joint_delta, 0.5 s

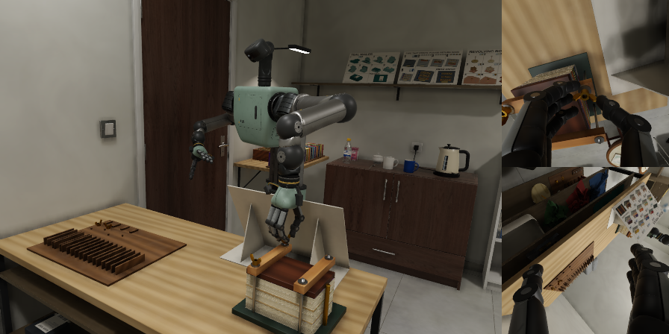R joints 113 127 -139 142 -47 13 2, 278 -221 201, 34 76 -56, -31 65 69, 126, tips 0 -76 145, 23 74 147, 0 74 147, -23 74 147. L joints 118 80 -130 77 -79 7 88, 422 645 190, 0 0 -100, -100 -4 0, 34, tips 0 25 145, 23 -16 145, 0 -26 147, -23 -17 145. Torso joints 817. Base. Camera 1067 1385 592, -56 -81 -21, -83 56 4

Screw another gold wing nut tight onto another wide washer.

Rt500500500i500499500m500500500r500500500 L492497506494501505198485t500491497i500500500m500512497r500500500 B500500500
